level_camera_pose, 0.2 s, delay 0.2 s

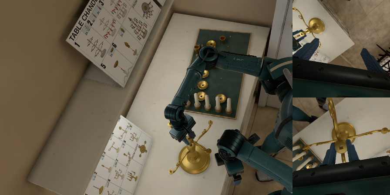R -95 1363 549, 19 97 -17, -66 0 -75, 27. L 52 1107 341, 0 100 0, 22 0 -98, 110. Base. Camera 1626, -18 85 49, 98 21 0
R476841387519597483434500425027 L513777335500600500522500402110 B500500500

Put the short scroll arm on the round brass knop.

R476842387519597483434500425000
